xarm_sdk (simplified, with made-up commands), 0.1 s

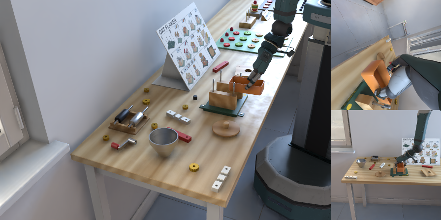R 513 -95 118, 16 -42 -89, 94 34 1, 36, tips 14 11 124, 15 81 125, 6 45 63. Base. Camera 1649 599 849, -58 -60 -54, -70 71 -5
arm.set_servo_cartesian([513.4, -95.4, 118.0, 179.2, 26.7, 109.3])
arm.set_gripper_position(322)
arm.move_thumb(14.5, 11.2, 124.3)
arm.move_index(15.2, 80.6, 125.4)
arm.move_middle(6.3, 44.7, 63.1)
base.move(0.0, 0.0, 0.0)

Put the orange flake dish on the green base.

arm.set_servo_cartesian([516.6, -99.0, 103.9, 180.2, 26.5, 109.7])
arm.set_gripper_position(186)
arm.move_thumb(14.8, 28.1, 122.3)
arm.move_index(17.0, 63.7, 123.2)
arm.move_middle(6.3, 44.8, 63.0)
